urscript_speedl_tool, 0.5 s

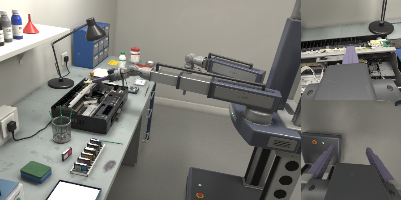R 326 721 1743, 0 100 0, 17 0 99, 80. L -251 581 1408, -90 41 14, 16 0 99, 0. Camera 1536, 5 43 90, 99 -11 0

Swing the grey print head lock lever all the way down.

speedl(in_tool([0.000, 0.000, 0.000, 0.00, 0.00, 0.00]), a=5) # right
rq_move(0) # right
speedl(in_tool([-0.011, 0.001, -0.022, 0.00, -0.01, -0.01]), a=5) # left
rq_move(255) # left
